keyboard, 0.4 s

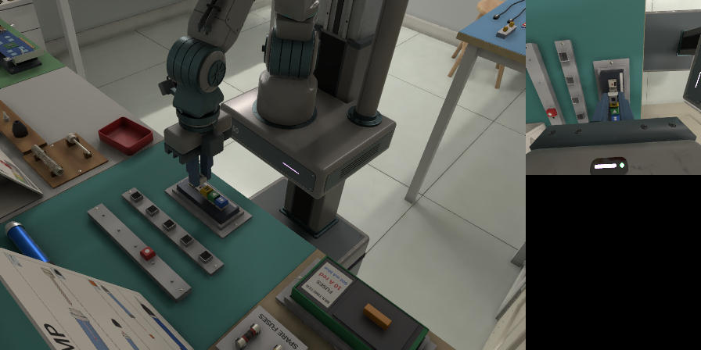R -78 547 588, -1 100 0, 68 0 74, 17. Camera 610, 5 67 74, 100 -7 0

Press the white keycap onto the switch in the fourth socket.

> f3 x10
